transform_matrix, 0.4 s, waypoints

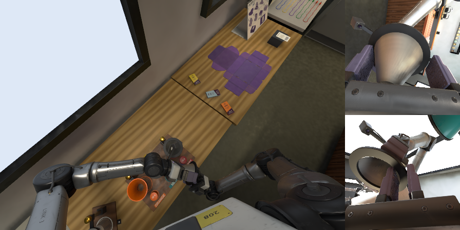R 140 -69 248, 62 61 50, -17 72 -67, 19. L 166 -77 301, -48 -75 -45, -43 -25 87, 94. Base. Head -20 69. Camera 213 -19 963, 34 -12 -93, -34 -94 0
right matrix: 0.764 -0.173 0.622 0.140 -0.329 0.724 0.606 -0.069 -0.555 -0.667 0.496 0.248; gripper: 0.019
left matrix: 0.764 -0.429 -0.482 0.166 -0.612 -0.248 -0.751 -0.077 0.203 0.869 -0.452 0.301; gripper: 0.094
base: 0.000 0.000 0.000
head: -0.349 1.200

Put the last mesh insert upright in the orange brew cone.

right matrix: 0.765 -0.170 0.621 0.140 -0.334 0.720 0.608 -0.070 -0.550 -0.673 0.494 0.247; gripper: 0.015
left matrix: 0.763 -0.428 -0.484 0.173 -0.616 -0.253 -0.746 -0.065 0.197 0.867 -0.457 0.308
head: -0.348 1.200
